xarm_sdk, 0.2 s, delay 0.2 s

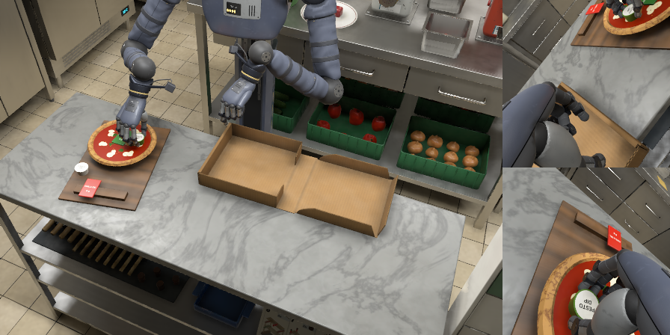R 505 -249 61, 0 0 -100, 98 -19 0, 32, tips 16 22 125, 21 68 125, 4 70 125, -12 63 122, -28 65 109. L 403 33 118, 0 0 -100, -84 55 0, 29, tips 15 -16 124, 15 -78 125, 6 -43 74, -10 -40 66, -21 -39 60. Base. Camera 1566 334 1149, -68 -14 -72, -21 98 1
right.set_servo_cartesian([505.2, -249.3, 61.2, 179.9, 0.1, 78.9])
right.set_gripper_position(283)
right.move_thumb(15.5, 22.1, 124.6)
right.move_index(21.4, 68.2, 125.2)
right.move_middle(3.9, 69.9, 125.4)
right.move_ring(-12.5, 63.1, 122.1)
right.move_little(-27.7, 65.5, 109.3)
left.set_servo_cartesian([403.1, 33.5, 117.7, -179.8, 0.1, -123.3])
left.set_gripper_position(258)
left.move_thumb(14.6, -16.4, 124.5)
left.move_index(15.3, -77.6, 125.1)
left.move_middle(6.2, -43.3, 74.5)
left.move_ring(-9.8, -40.0, 66.1)
left.move_little(-21.1, -38.6, 59.6)
base.move(0.0, 0.0, 0.0)

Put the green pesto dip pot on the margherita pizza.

right.set_servo_cartesian([505.4, -249.3, 66.4, 180.0, 0.1, 78.9])
right.set_gripper_position(333)
right.move_thumb(15.4, 18.4, 124.6)
right.move_index(21.4, 71.6, 125.5)
right.move_middle(3.9, 73.3, 125.8)
right.move_ring(-12.5, 66.1, 122.1)
right.move_little(-27.7, 68.5, 109.3)
left.set_servo_cartesian([403.2, 33.5, 117.6, -179.9, 0.0, -123.3])
left.set_gripper_position(256)
left.move_thumb(14.8, -16.1, 124.5)
left.move_index(15.6, -77.0, 125.4)
left.move_middle(6.2, -43.4, 74.5)
left.move_ring(-9.9, -39.5, 66.8)
left.move_little(-20.8, -39.1, 59.1)
